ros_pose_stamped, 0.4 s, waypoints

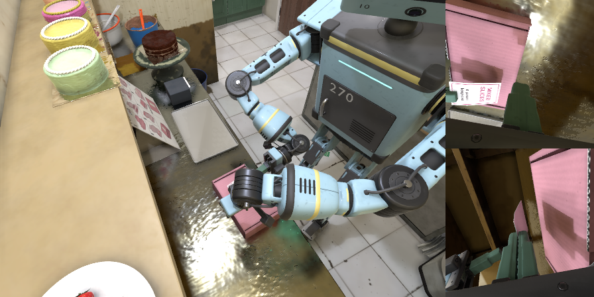R 478 -57 946, 98 -6 -18, -19 0 -98, 0. L 598 18 997, -1 -24 -97, 100 -8 1, 0. Base. Camera 773 259 1682, -31 -52 -79, -82 57 -6
right_pose: {position: {x: 0.4779, y: -0.0565, z: 0.9465}, orientation: {x: -0.531, y: 0.557, z: -0.466, w: 0.436}}
right_gripper: {position: 0.0002}
left_pose: {position: {x: 0.5983, y: 0.0176, z: 0.9974}, orientation: {x: 0.730, y: 0.673, z: -0.086, w: 0.084}}
left_gripper: {position: 0.0000}
base: {forward: 0.0000, left: 0.0000, turn_left: 0.000}

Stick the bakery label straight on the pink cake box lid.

right_pose: {position: {x: 0.4780, y: -0.0540, z: 0.9446}, orientation: {x: -0.531, y: 0.556, z: -0.465, w: 0.438}}
right_gripper: {position: 0.0000}
left_pose: {position: {x: 0.5983, y: 0.0171, z: 0.9970}, orientation: {x: 0.730, y: 0.673, z: -0.086, w: 0.084}}
left_gripper: {position: 0.0004}
base: {forward: -0.0002, left: -0.0002, turn_left: 0.000}
